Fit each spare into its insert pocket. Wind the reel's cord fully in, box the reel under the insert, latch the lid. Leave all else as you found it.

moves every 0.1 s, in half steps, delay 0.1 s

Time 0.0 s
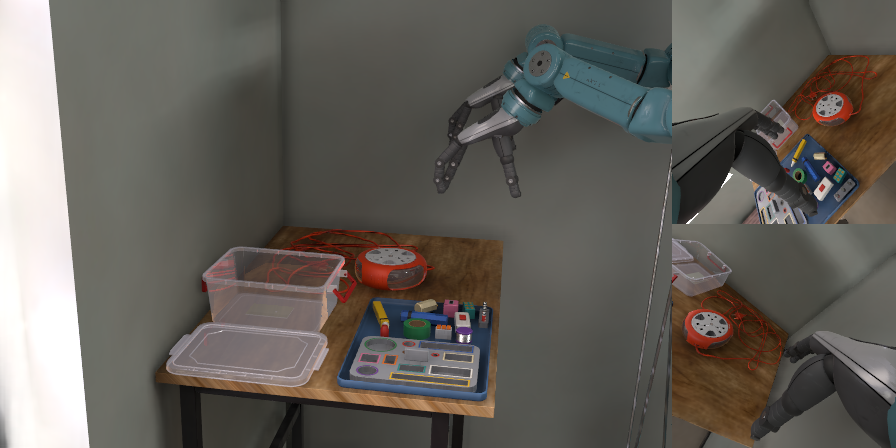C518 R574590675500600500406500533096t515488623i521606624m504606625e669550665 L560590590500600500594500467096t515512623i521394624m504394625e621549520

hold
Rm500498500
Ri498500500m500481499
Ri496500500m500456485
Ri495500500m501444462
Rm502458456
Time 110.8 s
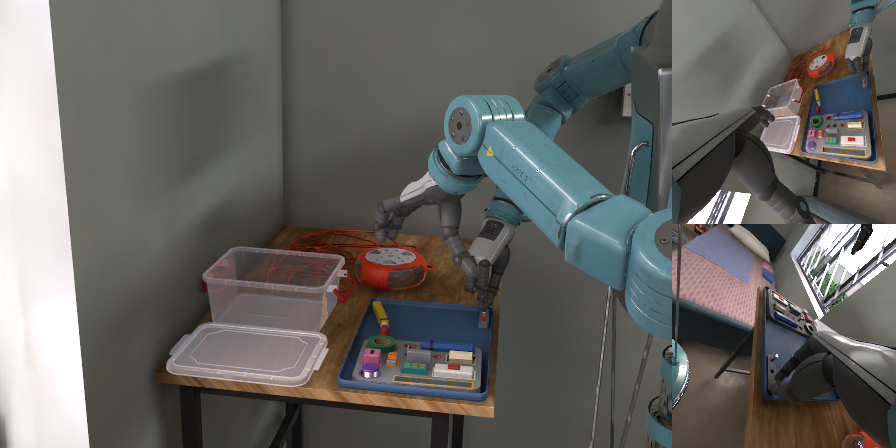C518 R566641594498600498433497425000t515537625i516554626m506543574e612561671 L532593509500600500556500417096t515536606i521371607m504370608e580567430

Rt500508498i501492498m500500497
Rm500500497
R500492500m500500497e496492502
R500480500t501507498m500500497e496484506
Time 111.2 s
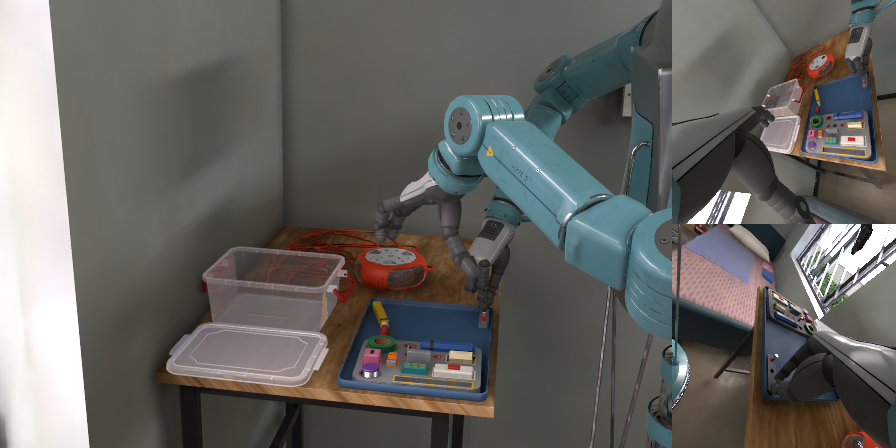C518 R566641594498600498433497426000t515538625i516554626m506543570e612561671 L532593509500600500556500417096t515536606i521371607m504370608e580567430

R500466500e499480509
R498454496498502501500m500500497e502476510
R487456479495504504500
R471474451492508508500
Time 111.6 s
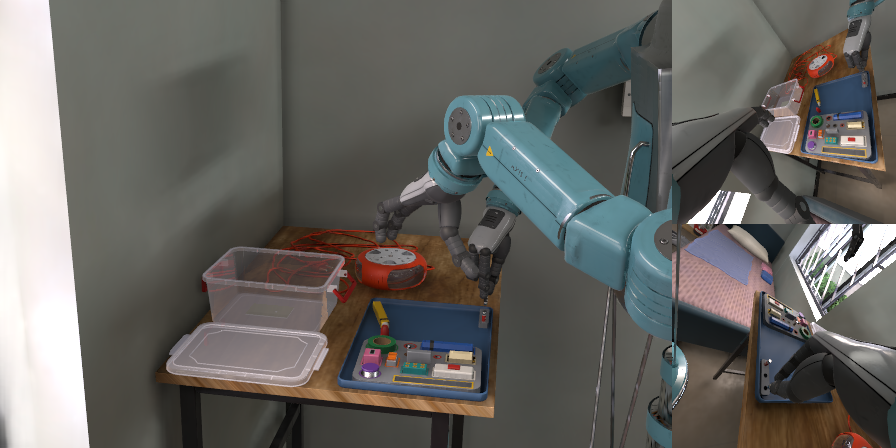C518 R566635593497600497433496426000t515538625i516554626m506543567e612557672 L532593509500600500556500417096t515536606i521371607m504370608e580567430

R458490429490512513500m500501499
R449498417487514516500
R445498414485514517500
R445500413485514517500
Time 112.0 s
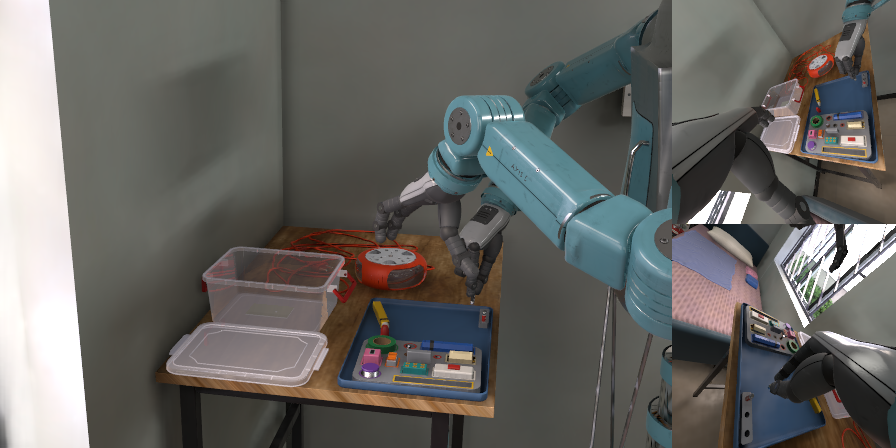C518 R557631580489599491428486432000t515538625i516554626m506544565e606565666 L532594509500600500556500417096t515536606i521371607m504370608e580567430

R446502412486516519500e476568430
R447502414486516519500
R451500418485514517500
R458502429488512513500
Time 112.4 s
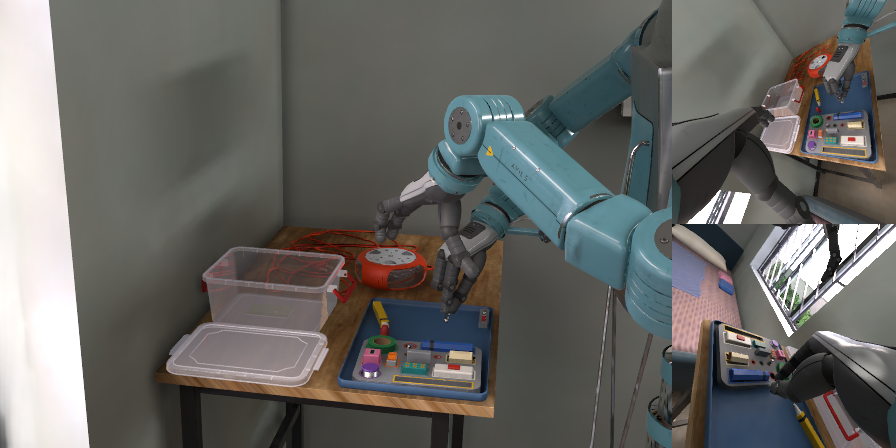C518 R545631562476596483424470442000t515538625i516554626m506544565e601579652 L532593509500600500556500417096t515536606i521371607m504370608e580567430

R467510446492508512500
R480524467495506509500
R491530482
R497528493
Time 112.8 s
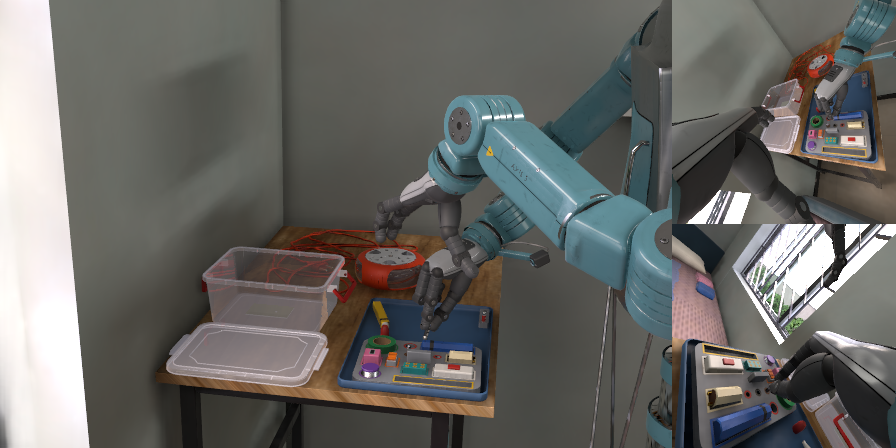C518 R538633550467592479423461449000t515538625i516554626m506544565e600588640 L532593509500600500556500417096t515536606i521371607m504370608e580567430

R499518498
R500508500498500501500
hold
hold
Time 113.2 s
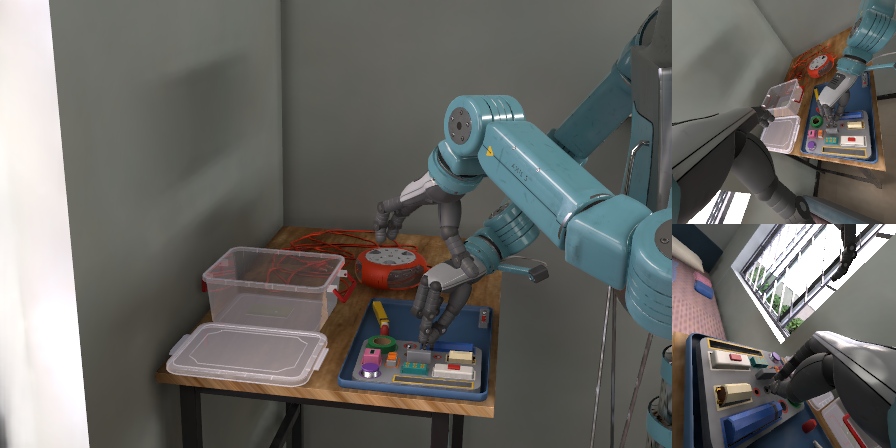C518 R537637549466592478423460450000t515538625i516554626m506544565e602590638 L532593509500600500556500417096t515536606i521371607m504370608e580567430

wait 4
R501502502
R501504502501498502500
R501506502
R500506500
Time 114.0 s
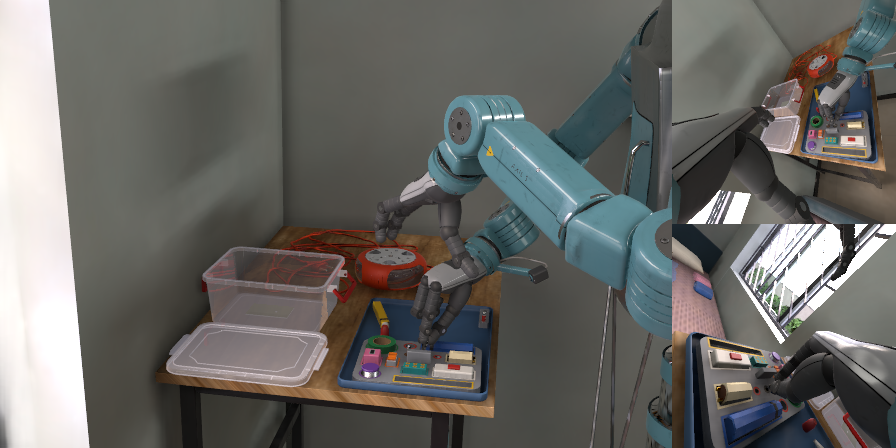C518 R537638549466591478424460450000t515538625i516554626m506544565e602590638 L532593509500600500556500417096t515536606i521371607m504370608e580567430

hold
R500504500
R501504502
R503502501e497498503
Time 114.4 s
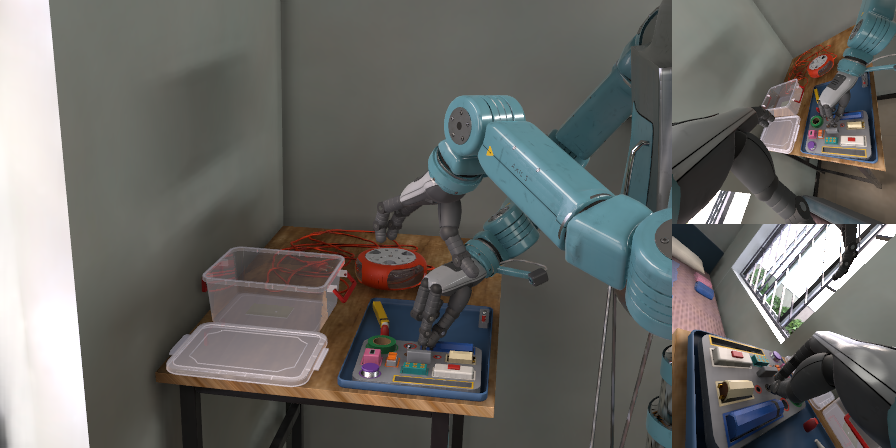C518 R537639550466591478424459449000t515538625i516554626m506544565e603591638 L532593509500600500556500417096t515536606i521371607m504370608e580567430

R503502503
hold
R500500500503500492500
R497500497509500485500
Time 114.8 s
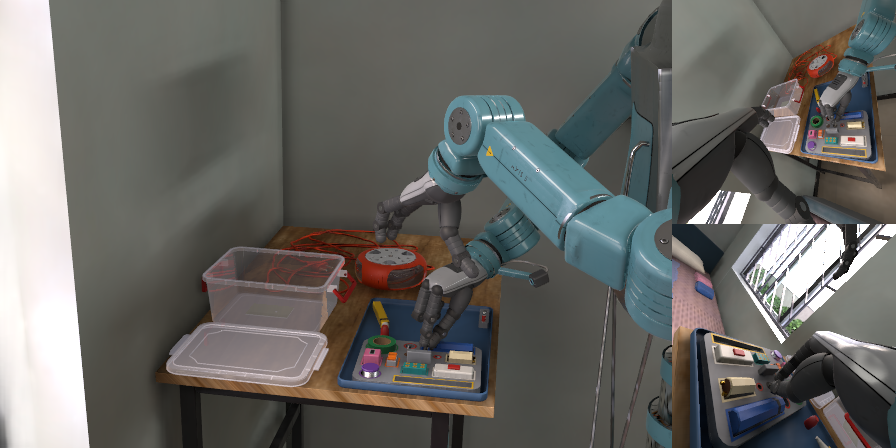C518 R538639550466591478424459449000t515538625i516554626m506544565e602591638 L532594509500600500556500417096t515536606i521371607m504370608e580567430

R491500495516500476500
R489502494520502470500
R488502492522500469500
R491502493520500470500
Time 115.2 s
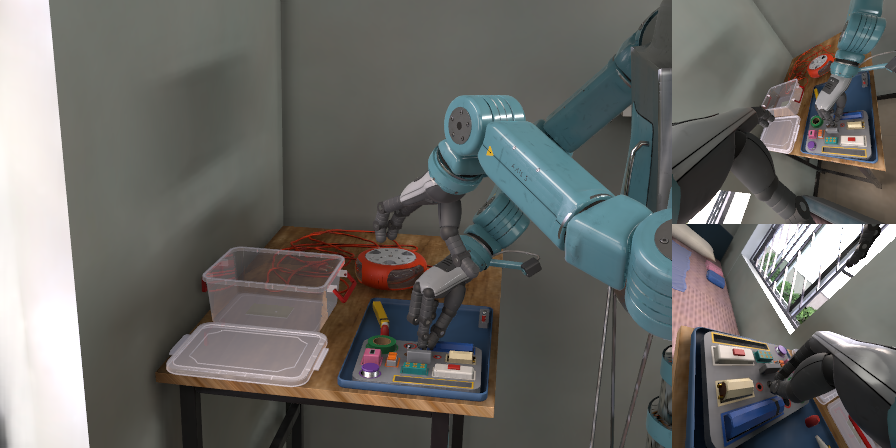C518 R537639549480597487419477447000t515538625i516554626m506544565e593585636 L532593509500600500556500417096t515536606i521371607m504370608e580567430

R492502497515500479500
R495504498510500487500
hold
hold
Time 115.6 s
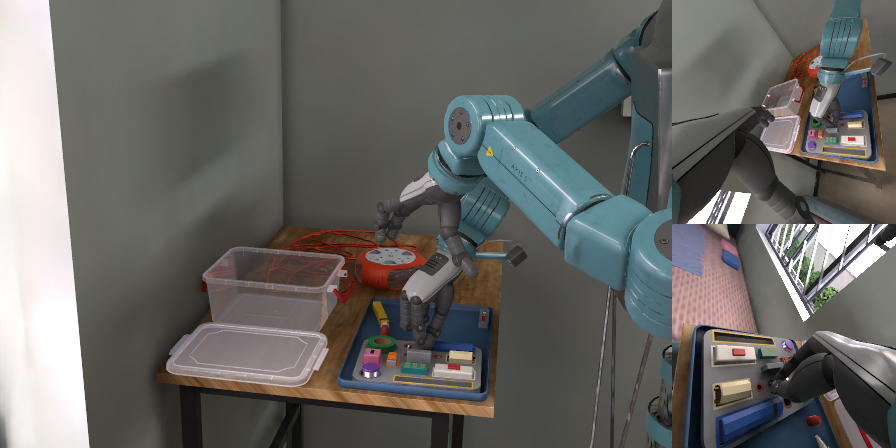C518 R536640549496600498417496445000t515538625i516554626m506544565e584580630 L532593509500600500556500417096t515536606i521371607m504370608e580567430

hold
Rt501504499i501496499
Rt500501500i500499500
Rt500499500i500501500
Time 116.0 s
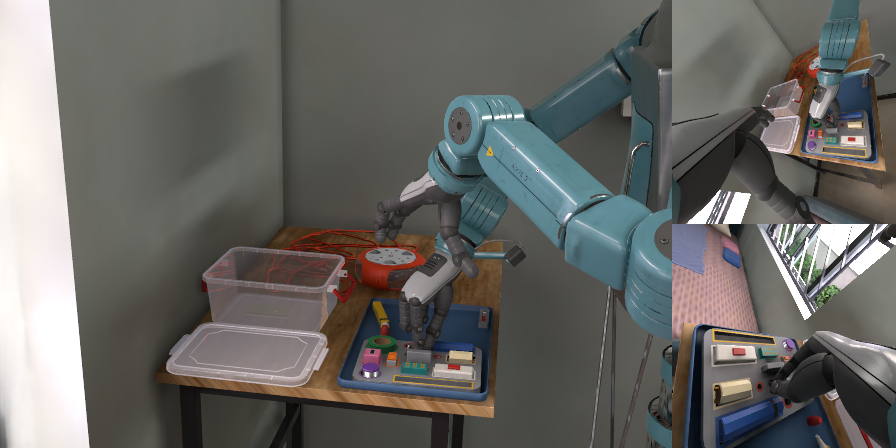C518 R536640549497600499416497445000t515538625i516554626m506544565e584580630 L532593509500600500556500417096t515536606i521371607m504370608e580567430

Rt500498500i500501500
Rt500498500i500503500
Rt500498500i499507501
Rt500496499i498512500m500499504
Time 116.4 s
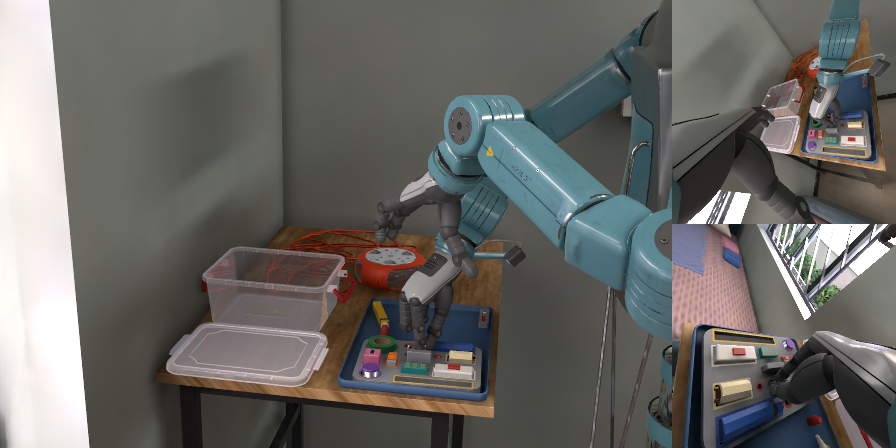C518 R536640549497600499416496445000t515534625i516554626m506544565e584580630 L532593509500600500556500417096t515536606i521371607m504370608e580567430

Rt500497499i498513499m500500506
Rt500500499i499505499m500500506
Rt500502500i500498499m500500505
hold
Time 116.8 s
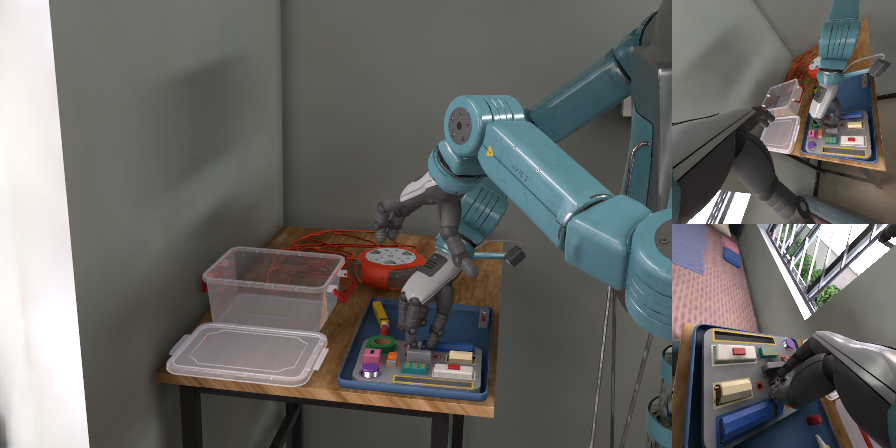C518 R536640549497600499416497445007t515532624i515564626m506544570e584580630 L532593509500600500556500417096t515536606i521371607m504370608e580567430

hold
Rm500500502
Ri500499500m500500501
R500490500
R500472500
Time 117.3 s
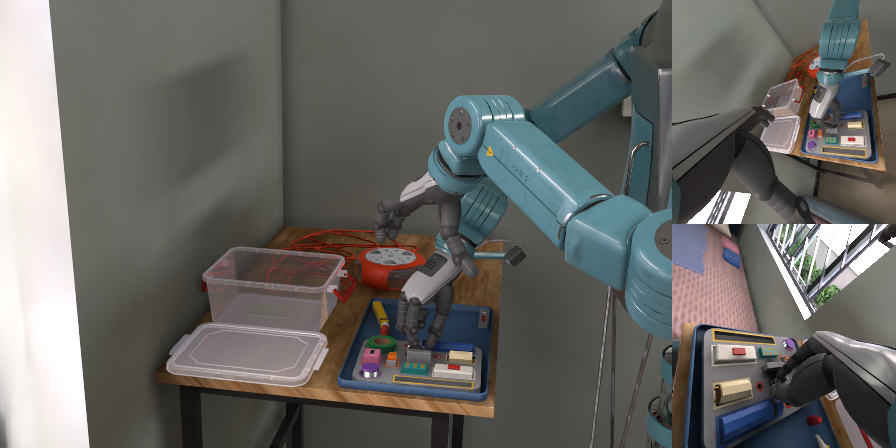C518 R536640549497600499416496445003t515534624i516560626m506544574e584580630 L532593509500600500556500417096t515536606i521371607m504370608e580567430

R490462513t500495500i499505500
R474466537e487466531
R459478558499500498500
R452488567i500502500
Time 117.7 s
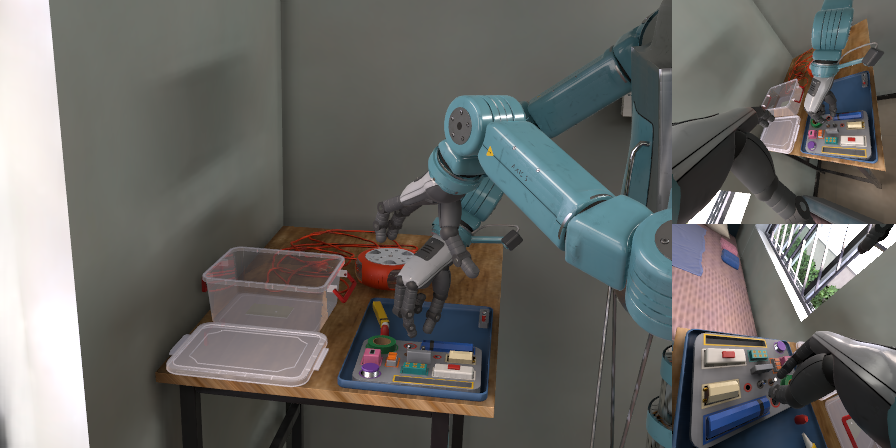C518 R533634552496600499417496445008t515531624i515563626m506544574e582576634 L532594509500600500556500417096t515536606i521371607m504370608e580567430

R453500565
R462510555
R473516539
R481514527
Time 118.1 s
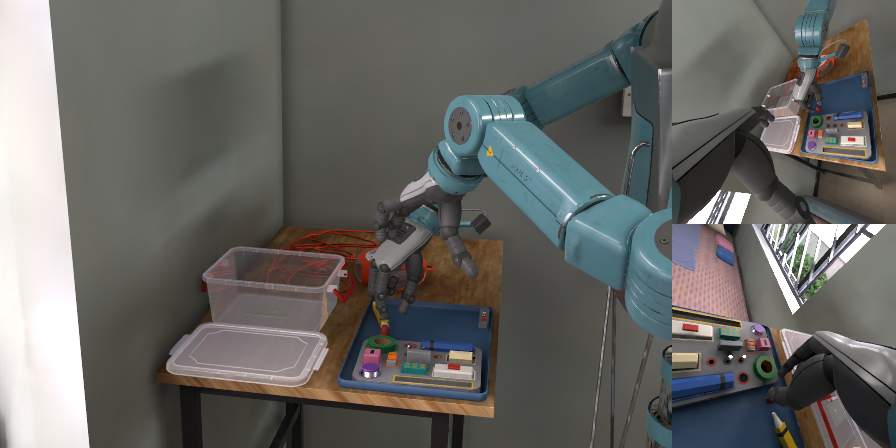C518 R524634565497600498417497445010t515529624i515564626m506544574e582570641 L532593509500600500556500417096t515536606i521371607m504370608e580567430

R489510515
hold
hold
hold
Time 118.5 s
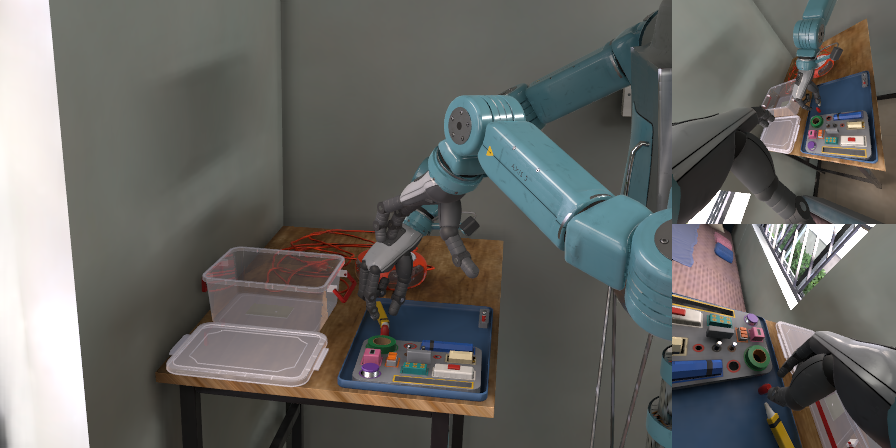C518 R522636569497600498417497445010t515529624i515564626m506544574e583570642 L532593509500600500556500417096t515536606i521371607m504370608e580567430

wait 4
R502510499
R502522499501500497500
R502526499
R500524500
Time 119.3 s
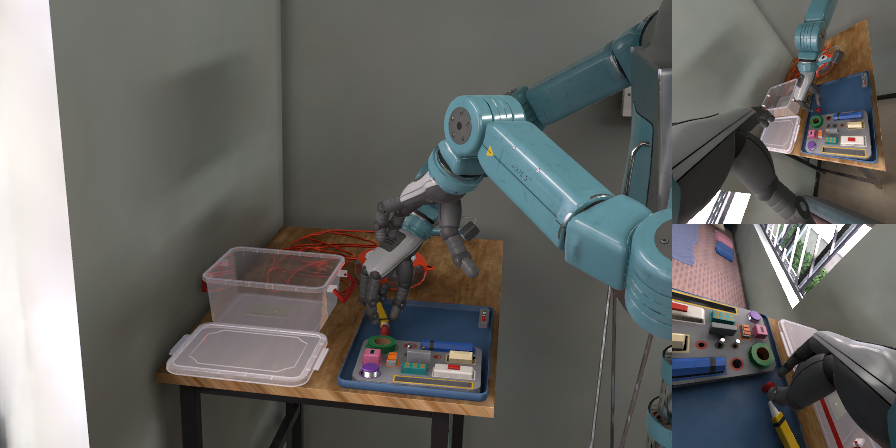C518 R522639569498600499416498445010t515529624i515564626m506544574e583571641 L532593509500600500556500417096t515536606i521371607m504370608e580567430

R501522502
R501518502
R500510500
hold
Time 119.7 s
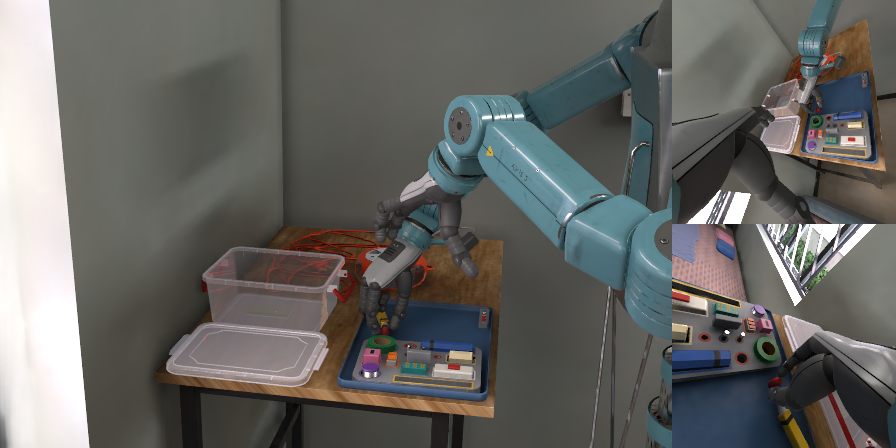C518 R522643569498600499416498445010t515529624i515564626m506544574e584573640 L532593509500600500556500417096t515536606i521371607m504370608e580567430

hold
Rt500504500i500497500
Rt500506500i500495500
Ri500494500
Rt501505500i501494500
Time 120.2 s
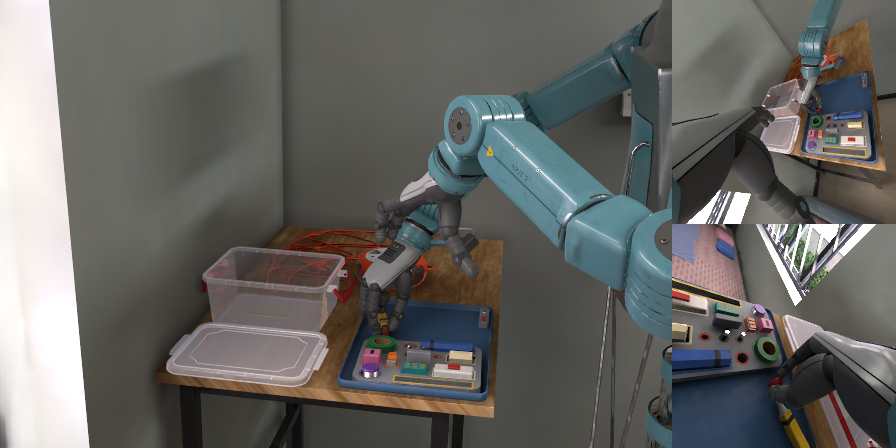C518 R522643569498600499417498445004t515533625i515561626m506544574e584573639 L532593509500600500556500417096t515536606i521371607m504370608e580567430

Rt500501500i500498500
Rt501507498i501493498m500500499
Rt501512495i502488495m500500497
Rt502516494i503484494
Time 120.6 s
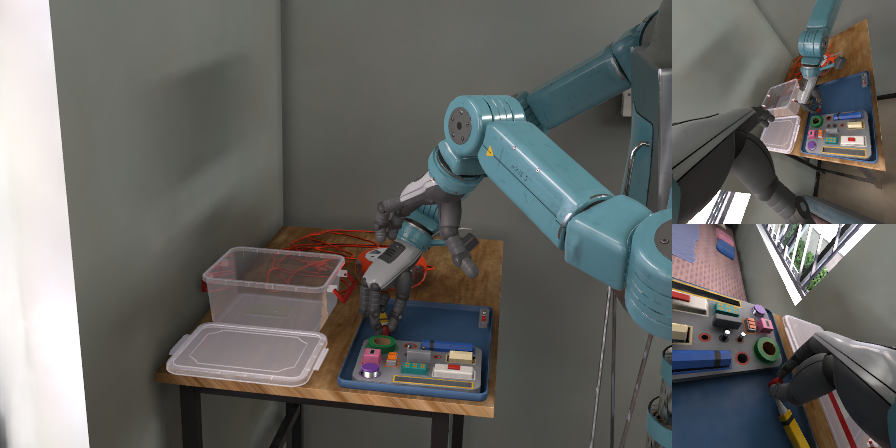C518 R522643569498600499417498445002t515534625i516559626m506544574e584573639 L532593509500600500556500417096t515536606i521371607m504370608e580567430

Ri503485494m500500497
Rt502516495m500500497
Ri502485494m500500497
Rm500500497
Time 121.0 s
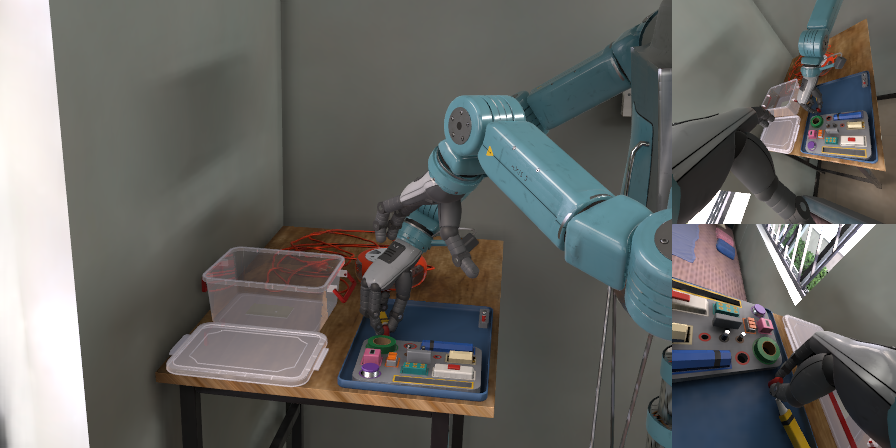C518 R522643569498600499417498445001t515535624i517558625m507544570e584573639 L532593509500600500556500417096t515536606i521371607m504370608e580567430

hold
Rm500500497
R500488500
R500468500
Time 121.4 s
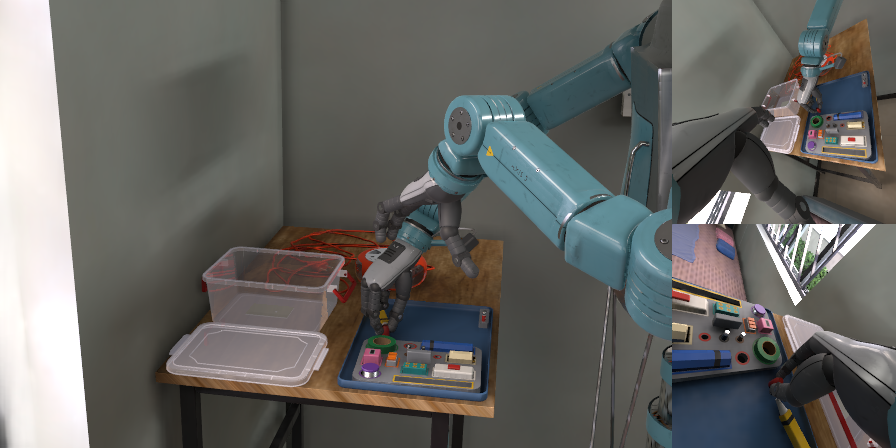C518 R522643569498600499417498445001t515535624i516558625m507544567e584573639 L532593509500600500556500417096t515536606i521371607m504370608e580567430

R506454493497500503500m500500497
R518452482493500509500
R532466467488500518500e524516516
R544486454484500524500
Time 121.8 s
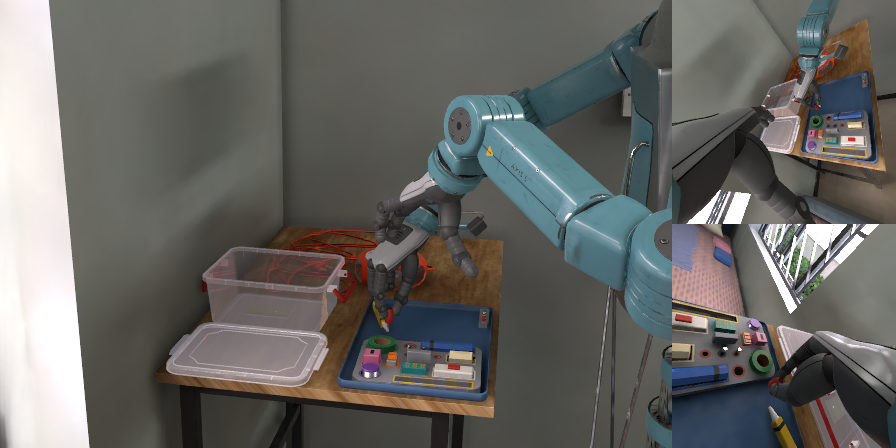C518 R524634566493600495417492445001t515535624i516558625m507544564e584572642 L532593509500600500556500417096t515536606i521371607m504370608e580567430

R544504454484500524500
R535518464486500519500
R521526478492500512500
R510528492
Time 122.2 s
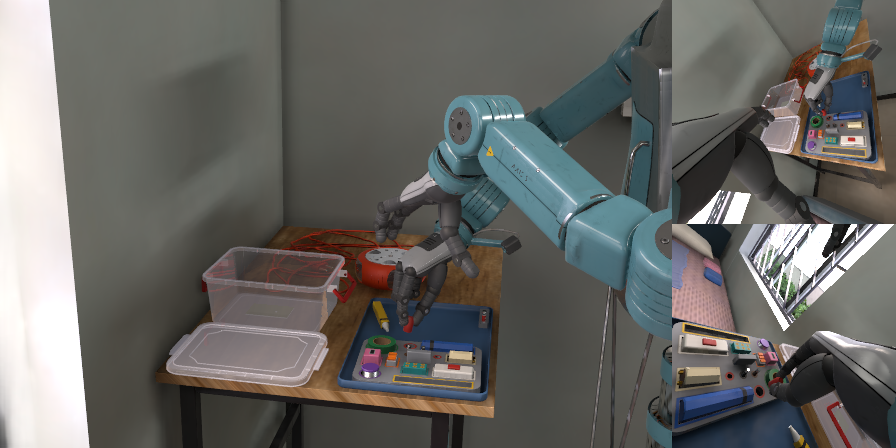C518 R532635557479597486419474447001t515535624i516558625m507544563e593581642 L532594509500600500556500417096t515536606i521371607m504370608e580567430

R502522499
hold
hold
hold
